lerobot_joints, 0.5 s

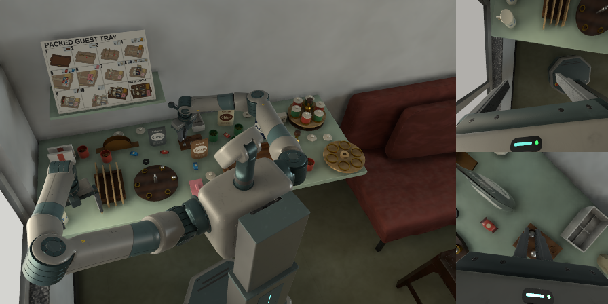R joints 83 23 -95 78 -102 73 -137, 733 -106 28, 17 4 -98, 26 -97 0, 17. L joints 19 122 -15 128 118 -76 25, 345 494 290, 0 0 -100, 0 -100 0, 128. Torso joints 661. Base. Camera -576 509 1558, 54 -38 -75, -54 -84 4
{"right_j1.pos": 82.7, "right_j2.pos": 22.9, "right_j3.pos": -95.3, "right_j4.pos": 78.5, "right_j5.pos": -102.5, "right_j6.pos": 73.0, "right_j7.pos": -137.1, "right_grip.pos": 13, "left_j1.pos": 18.8, "left_j2.pos": 121.9, "left_j3.pos": -15.5, "left_j4.pos": 128.1, "left_j5.pos": 117.7, "left_j6.pos": -76.5, "left_j7.pos": 25.2, "left_grip.pos": 100, "t1.pos": 661.5, "forward.pos": 0.0, "left.pos": 0.0, "turn_left.pos": 0.0}

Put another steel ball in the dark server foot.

{"right_j1.pos": 84.0, "right_j2.pos": 23.2, "right_j3.pos": -94.9, "right_j4.pos": 79.3, "right_j5.pos": -101.6, "right_j6.pos": 74.3, "right_j7.pos": -136.8, "right_grip.pos": 9, "left_j1.pos": 18.9, "left_j2.pos": 121.9, "left_j3.pos": -15.5, "left_j4.pos": 128.2, "left_j5.pos": 117.7, "left_j6.pos": -76.5, "left_j7.pos": 25.2, "left_grip.pos": 100, "t1.pos": 661.6, "forward.pos": 0.0, "left.pos": -0.1, "turn_left.pos": 0.0}
